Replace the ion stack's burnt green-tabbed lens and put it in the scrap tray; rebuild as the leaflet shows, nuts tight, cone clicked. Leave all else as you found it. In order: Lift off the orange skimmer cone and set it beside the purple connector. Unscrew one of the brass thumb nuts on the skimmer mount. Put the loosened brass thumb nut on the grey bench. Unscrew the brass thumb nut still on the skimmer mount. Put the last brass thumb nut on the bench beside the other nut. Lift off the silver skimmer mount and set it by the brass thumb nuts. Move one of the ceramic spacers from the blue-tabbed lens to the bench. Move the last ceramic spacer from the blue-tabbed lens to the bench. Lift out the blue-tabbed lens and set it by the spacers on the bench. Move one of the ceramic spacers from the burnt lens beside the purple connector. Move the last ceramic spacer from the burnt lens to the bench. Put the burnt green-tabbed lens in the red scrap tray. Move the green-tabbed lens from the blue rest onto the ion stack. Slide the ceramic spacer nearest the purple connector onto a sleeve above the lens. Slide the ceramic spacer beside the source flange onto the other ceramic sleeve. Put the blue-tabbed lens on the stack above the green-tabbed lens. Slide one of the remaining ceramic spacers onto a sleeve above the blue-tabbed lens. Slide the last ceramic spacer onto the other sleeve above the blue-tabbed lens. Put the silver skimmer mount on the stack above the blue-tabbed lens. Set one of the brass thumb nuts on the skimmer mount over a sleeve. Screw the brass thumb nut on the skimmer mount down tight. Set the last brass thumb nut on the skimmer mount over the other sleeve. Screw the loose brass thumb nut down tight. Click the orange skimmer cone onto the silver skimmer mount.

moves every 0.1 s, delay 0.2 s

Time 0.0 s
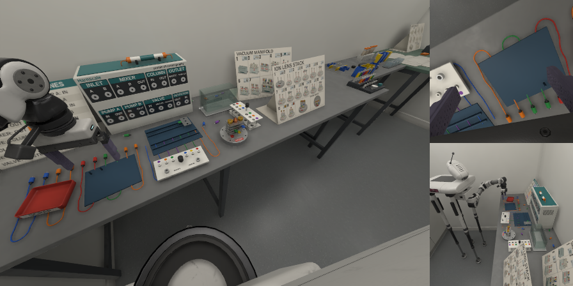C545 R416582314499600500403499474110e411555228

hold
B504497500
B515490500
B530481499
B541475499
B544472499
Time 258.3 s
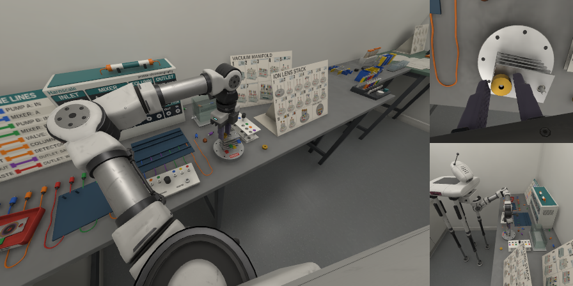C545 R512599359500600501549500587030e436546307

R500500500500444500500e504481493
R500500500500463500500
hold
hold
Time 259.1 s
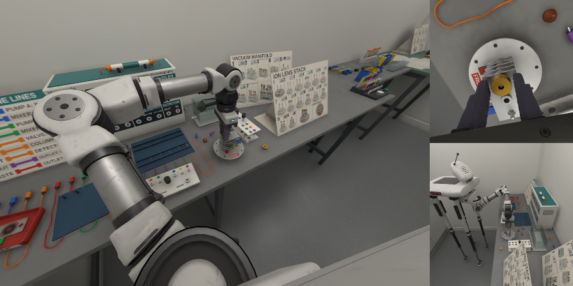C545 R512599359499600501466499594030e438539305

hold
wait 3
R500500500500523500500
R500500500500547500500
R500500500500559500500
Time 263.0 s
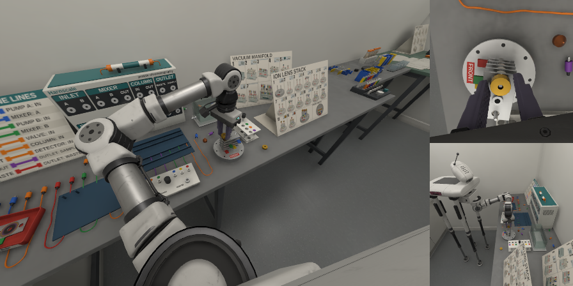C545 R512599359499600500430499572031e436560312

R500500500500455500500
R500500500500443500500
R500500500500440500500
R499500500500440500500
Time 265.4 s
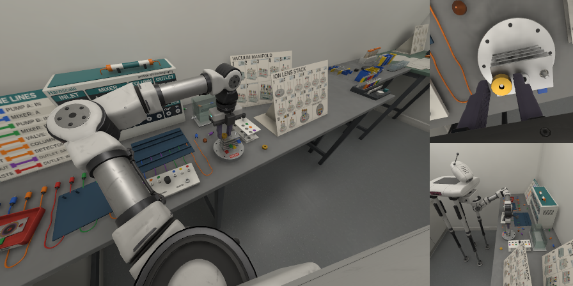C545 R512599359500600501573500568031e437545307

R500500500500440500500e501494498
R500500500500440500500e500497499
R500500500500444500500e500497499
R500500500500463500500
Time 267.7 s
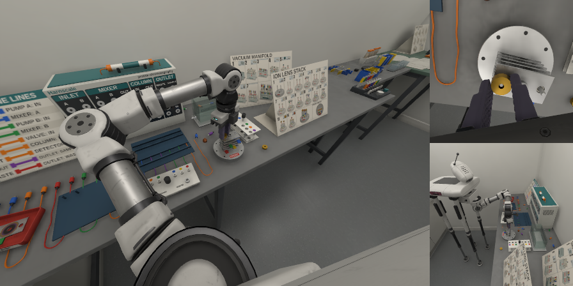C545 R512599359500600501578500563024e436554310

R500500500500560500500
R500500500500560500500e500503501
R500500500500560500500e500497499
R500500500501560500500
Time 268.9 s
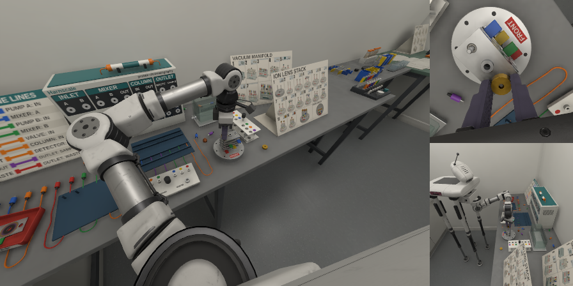C545 R512599359499600501465500406024e436556311

R500500500500561500500
R500500500500560500500e500498499
R500500500500560500500e500498499
R500499500500560500500
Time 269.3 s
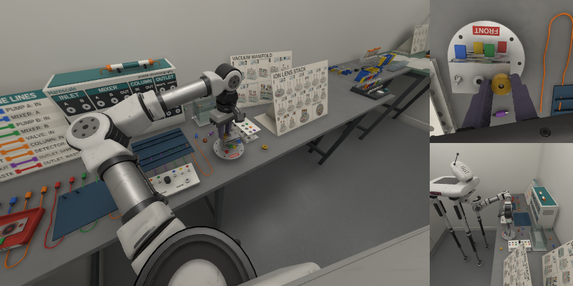C545 R512599359499600501411500454024e436556311

R500499500500560500500e500503501
R500499500500560500500e500498500
R500499500500557500510
R500499500500537500507
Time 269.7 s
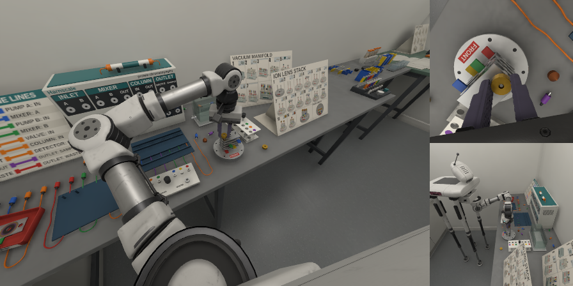C545 R512599359500600501410499544024e436556311

R500499500500516500500
hold
hold
hold
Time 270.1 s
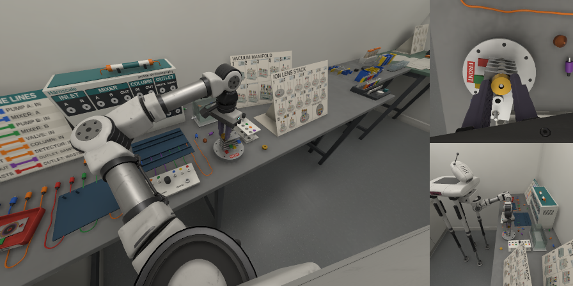C545 R512599359500600501430499572031e436558311

R500501500500496500500
R500500500500477500500
R500500500500456500500
R500500500500444500500
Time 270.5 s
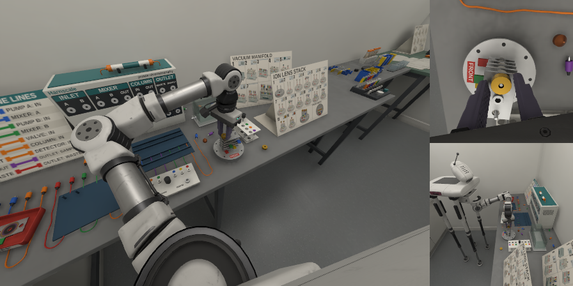C545 R512599359500600501423499563031e436557311

R500500500500442500500
R500500500500441500500e501480493
R500500500500441500500
R500500500500441500500
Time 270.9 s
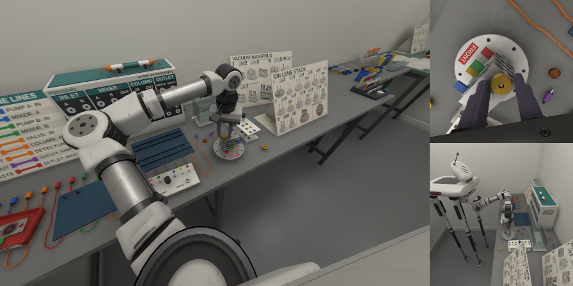C545 R512599359499600501401499489031e436550309

R500500500500442500500e501491496
R500500500500442500500e500497498
R500500500500441500500e500499499
R500500500500441500500e499502500
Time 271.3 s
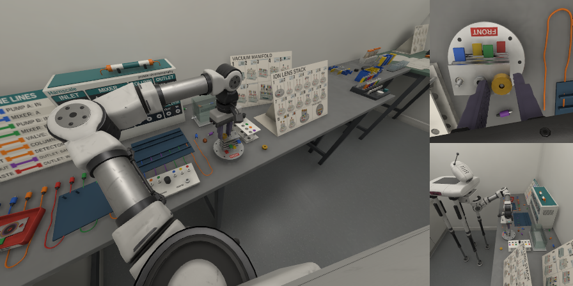C545 R512598359499600501439500421031e437545307

R500500500500441500500
R500500500501442500500e498504501
R499500500501441500500
R500500500500442499500e499504501
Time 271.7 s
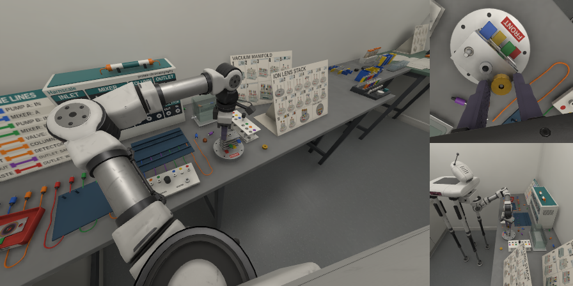C545 R512598359499600501517501401031e437545307

R500500500500441500500e500501500
R501500500500441500500e500501500
R500500500500441500500e499501500
R500500500500442500500e500498499
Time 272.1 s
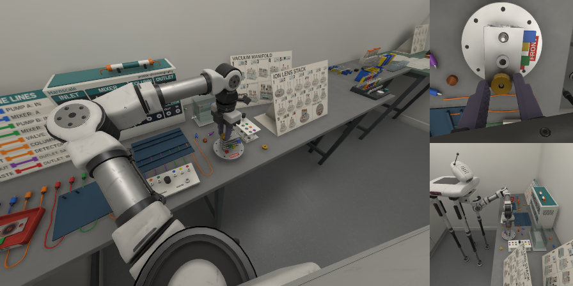C545 R512599359499600501577501436031e437545307

R500500500500445500500e498505501
R500500500500464500500
R500500500500485500500e498507502
hold
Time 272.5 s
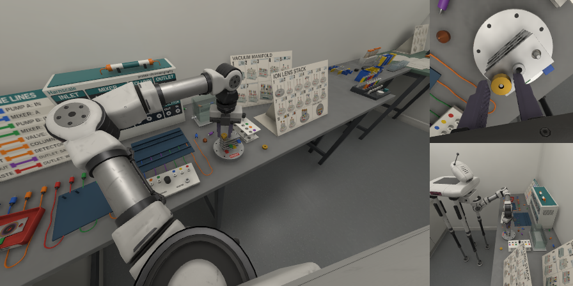C545 R512598359499600501600500508031e436546308

R500500500500500500469
hold
hold
hold
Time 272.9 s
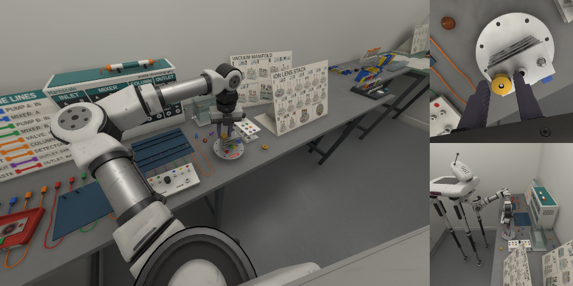C545 R512599359499600501599501514031e436547308

hold
hold
R500500500500504500500
R500500500500523500500
R500500500500544500500
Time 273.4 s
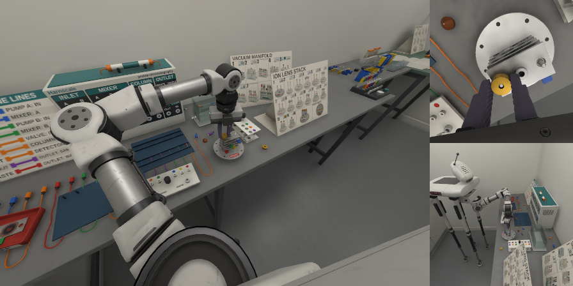C545 R512599359499600501599500514023e436547308

R500500500500556500500
R500500500500558500500
R500499500500558500500
R500499500500559500500
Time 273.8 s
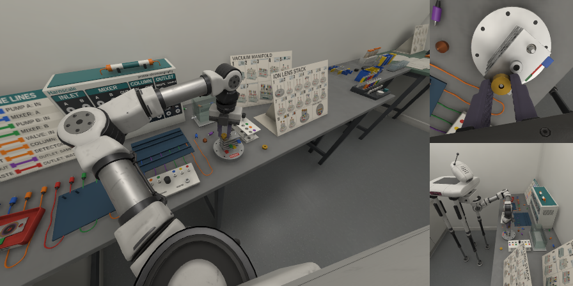C545 R512599359499600501585501447023e436553310

R500499500500559500500e500500500
R500499500500559500500
R500499500500558500500e500500500
R500499500500559500500e500497499
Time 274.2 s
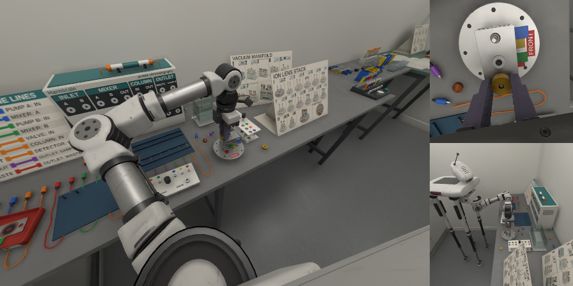C545 R512599359500600501520501402023e436556311

R500499500500559500500
R500499500500559500500e500503501
R500499500500559500500e500497499
R500499500500559500500
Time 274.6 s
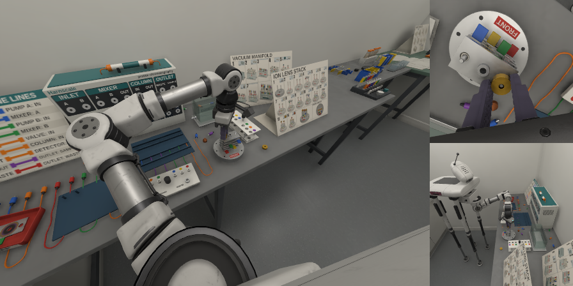C545 R512599359500600501451500413023e436556311

R500499500500559500500e500503501
R500499500500560500500e500497499
R500499500500560500500
R500499500501560500500
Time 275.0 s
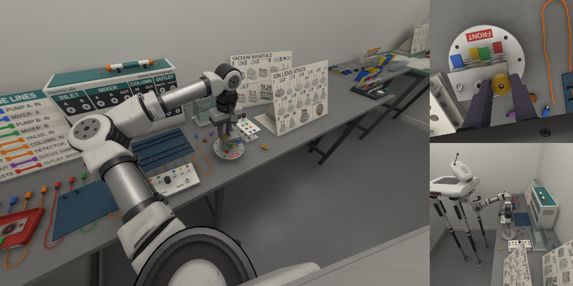C545 R512599359500600500401500485023e436556311

R500499500500560500500
R500499500500557500500
R500500500500537501500
R499500500500516500500
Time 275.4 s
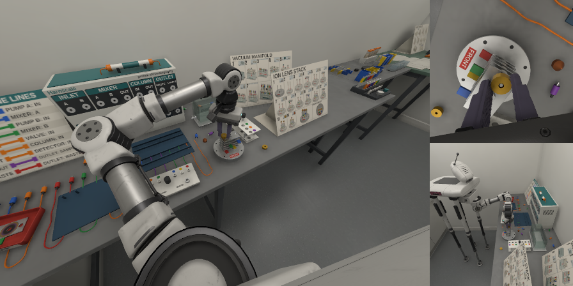C545 R512599359500600500415500553024e436560312

R499500500500504500500
hold
hold
R499500500500501500510
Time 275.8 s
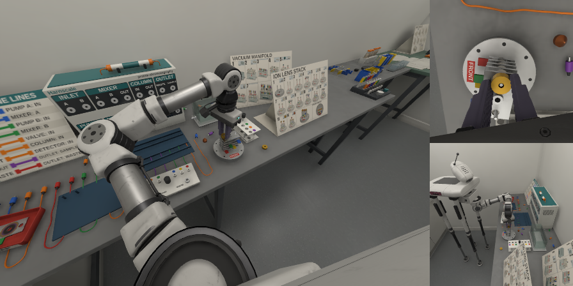C545 R512599359500600501429500571023e436561313

hold
hold
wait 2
R500500500
hold
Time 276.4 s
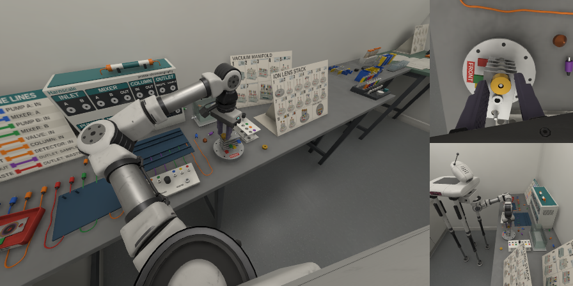C545 R512599359500600501430500571033e436561312

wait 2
R500498500
R500495500
R500492500
R501489500
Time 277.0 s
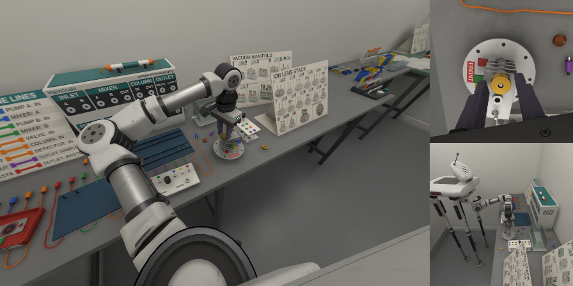C545 R512597359500600501430500571033e436561312

R507487501
R516485502
R531489504
R544494506
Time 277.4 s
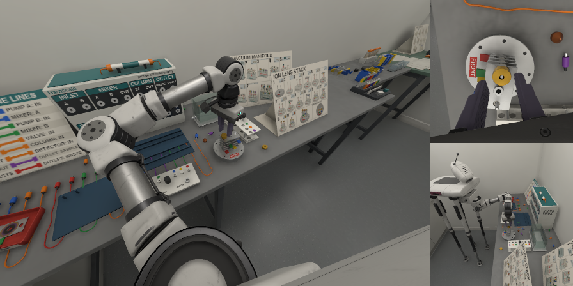C545 R515593360500600501430500571033e439558314

R553499506
R555501507
R555502507
R553504507
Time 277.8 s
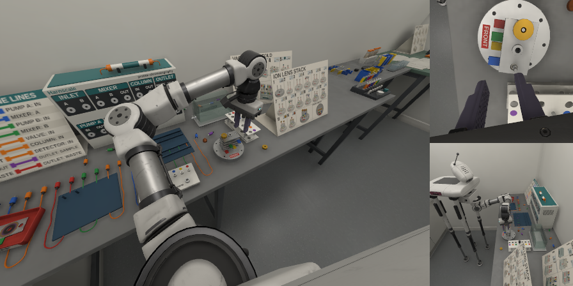C545 R537591362500600500430500571033e454555324

R551512506500500500500
R546523505
R536535504
R524543503
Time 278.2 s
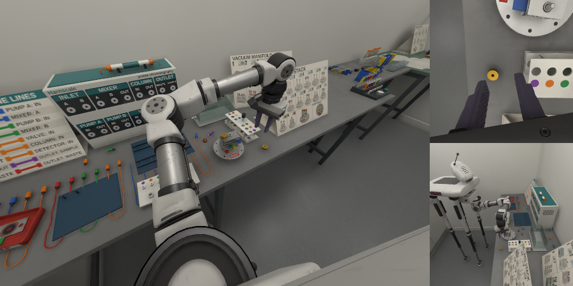C545 R555596364499600500430499571033e471555332

R512542502
R505536501
R501525500
R500516500
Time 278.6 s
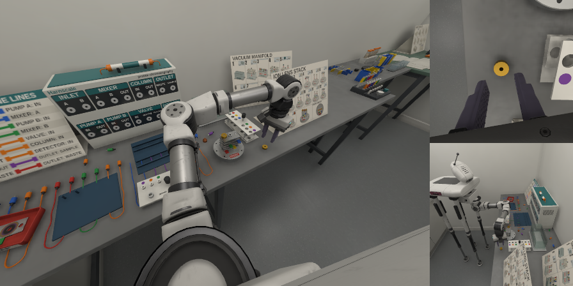C545 R561613365500600500430499571033e476563334

R499507500
hold
R500500500
hold
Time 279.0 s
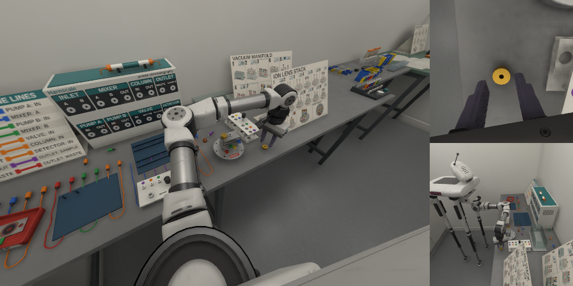C545 R561616365500600501430499571033e475565334

hold
R500511500
R500521500
R500521500
R500512500
R500505499
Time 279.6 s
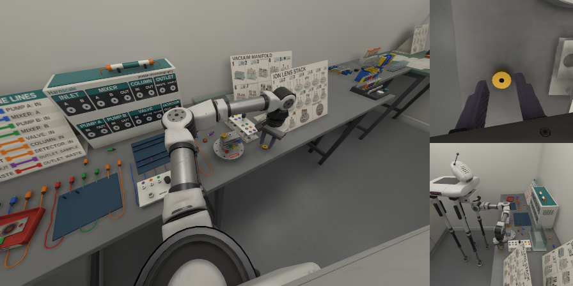C545 R561622365500600500430499571033e475568335

hold
R500500500
R500500501500500500467
hold
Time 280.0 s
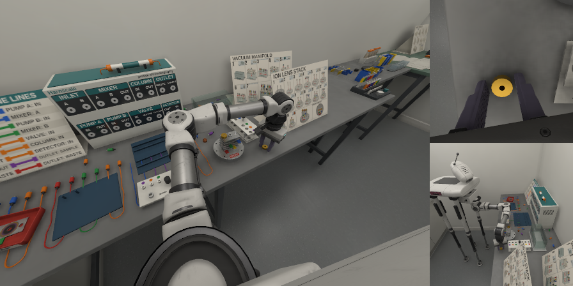C545 R561624365500600501430499571033e475569335

hold
hold
hold
hold
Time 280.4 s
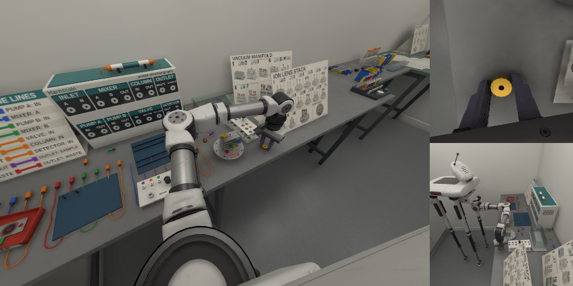C545 R561624365500600501430499571024e475569335

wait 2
R500493500
R500485500500498500500
R500478500500489500500
R500476499500478500500
R500476500500468501500
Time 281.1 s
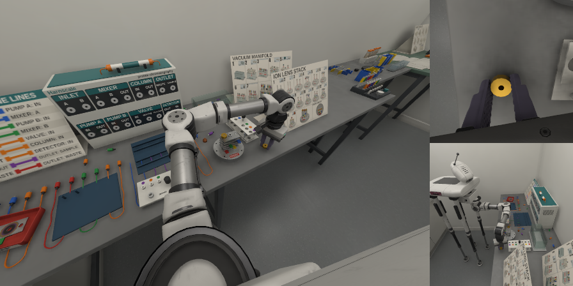C545 R561619365500600501426499567023e475566335

R500478500499462501500
R500480500499460500500
R500481500500459500500
R498481500500459500500
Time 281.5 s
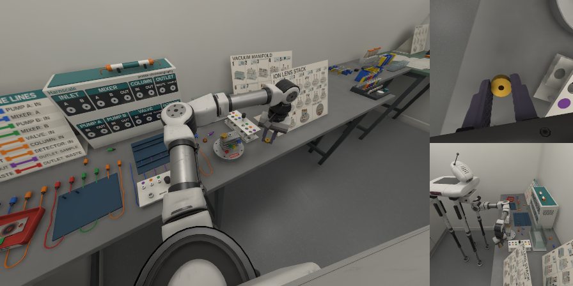C545 R561611365499600500405499531023e476560334

R498481499500459500500
R496481500500459500500
R495481500500459500500
R492482500500459500500
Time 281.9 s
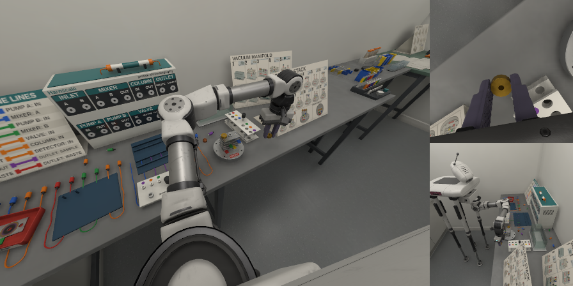C545 R561603365500600500403500475023e476554332

R490484500500459500500
R488486500499459500500
R487487500499459500500
R485489500500459501500
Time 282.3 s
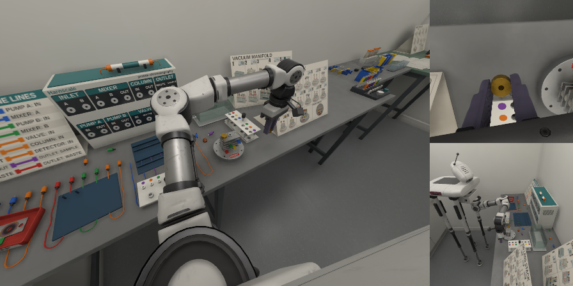C545 R557595365500600500438500422023e473547330

R483492499500459501500
R481495499500460500500e484498494
R480497500500459500500e482502494
R480499500500459500500
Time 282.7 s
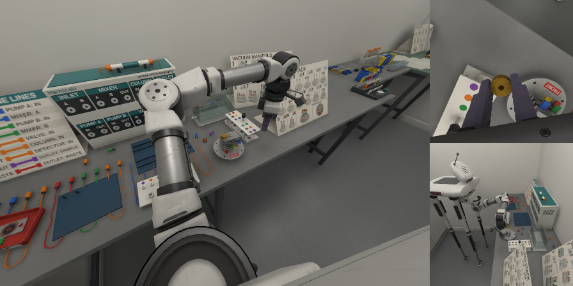C545 R551592365500600500483500401023e468543326

R481500500500459501500e485499493
R481501500500459500500e484504495
R481502500500459500500e484501493
R481501500500459500500e485495490
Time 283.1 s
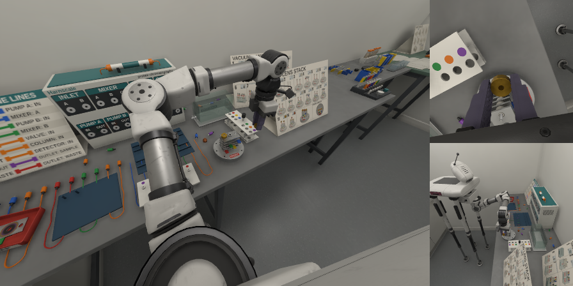C545 R542592365500600500545500411023e461544324

R481500499500459501500e486502493
R481501499500459501500e485505494
R480502500500460501500
R479502500500466500500
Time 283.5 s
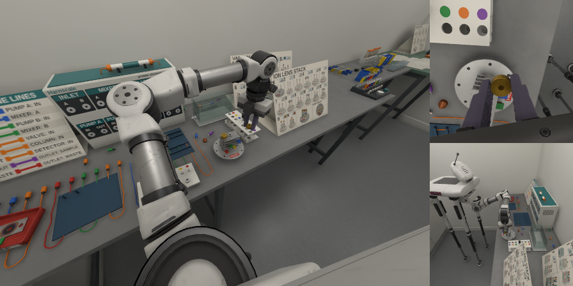C545 R535592365500600501583500444023e455544321

R478501499500473500500
R481501499500485500500
R486501500500494500500
R492500500
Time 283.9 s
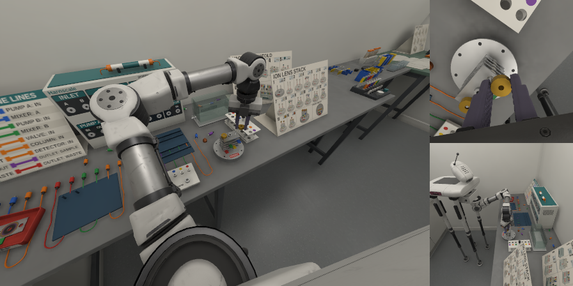C545 R527593365500600501599500485023e449542316

R497500500
hold
hold
R500505500
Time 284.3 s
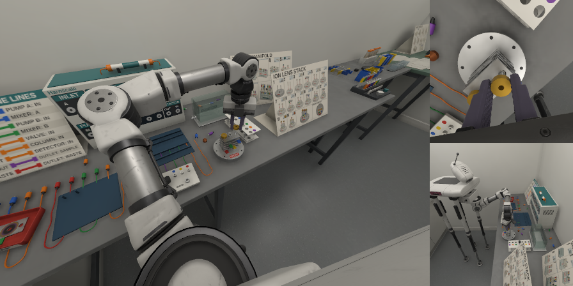C545 R524593365500600501599500487023e447542315

R500510500
R500511500
R500508500
R500506500
R500507500
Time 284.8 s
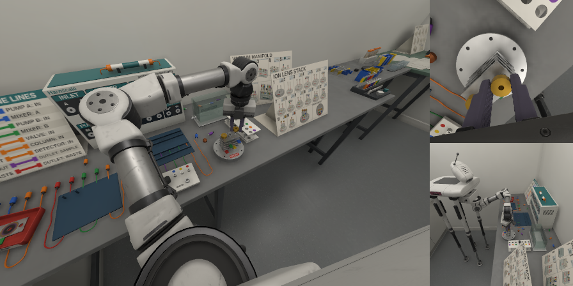C545 R524596365500600501599500487023e447543315

R500506500
R500504500
hold
hold
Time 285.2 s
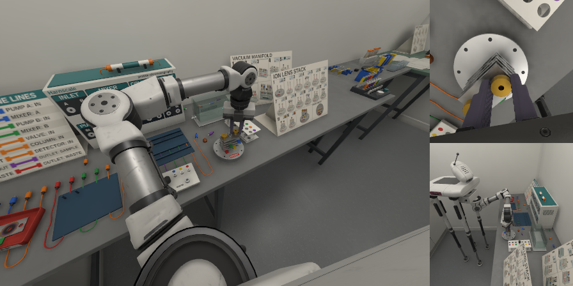C545 R524599365500600501599500487023e447544316

R500502500500521500500
R500502500500542500500
R500502500500555500500
R500502500500556500500
